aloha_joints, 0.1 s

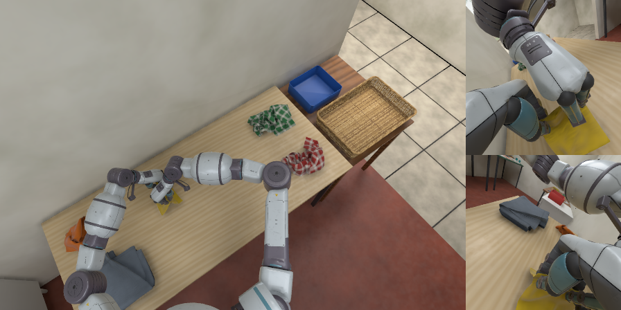R joints 123 44 -98 95 117 -55 -46, 741 -89 114, 0 0 -100, 5 100 0, 0, tips 22 43 154, 31 63 155, 5 64 154. L joints 110 18 -75 69 101 -71 -47, 830 -97 115, 0 1 -100, 6 100 1, 0, tips 22 -43 154, 30 -62 155, 6 -63 154. Torso joints 377. Base. Camera 175 -168 1500, 38 -22 -90, -56 -83 -4
[1.918, 0.307, -1.305, 1.201, 1.770, -1.237, -0.828, 0.00, 0.022, -0.043, 0.154, 0.030, -0.062, 0.155, 0.006, -0.063, 0.154, 2.153, 0.773, -1.709, 1.657, 2.038, -0.967, -0.807, 0.00, 0.022, 0.043, 0.154, 0.031, 0.063, 0.155, 0.005, 0.064, 0.154, 0.377, 0.000, 0.000, 0.000]

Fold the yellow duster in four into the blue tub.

[1.957, 0.307, -1.292, 1.206, 1.787, -1.270, -0.805, 0.00, 0.026, -0.084, 0.136, 0.028, -0.037, 0.143, 0.007, -0.052, 0.148, 2.197, 0.777, -1.698, 1.663, 2.060, -1.002, -0.787, 0.00, 0.026, 0.082, 0.136, 0.028, 0.036, 0.142, 0.007, 0.052, 0.148, 0.374, 0.000, 0.000, 0.000]
